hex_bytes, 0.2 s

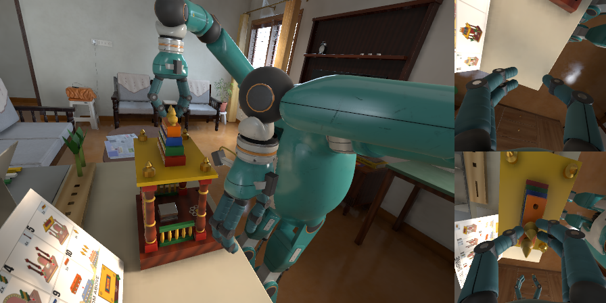R -141 138 572, 0 100 2, 78 -1 63, 20, tips 0 -19 145, 12 17 147, -12 18 146. L 56 267 283, 0 100 0, 72 0 69, 40, tips 0 29 145, 12 -28 146, -12 -28 146. Base. Camera 539, 5 38 92, 99 -12 0

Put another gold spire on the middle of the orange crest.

8128096F2800800800BF28007AC7FF80085B7FF800850800800800800800800800AF6800800800800800800800800800800800800
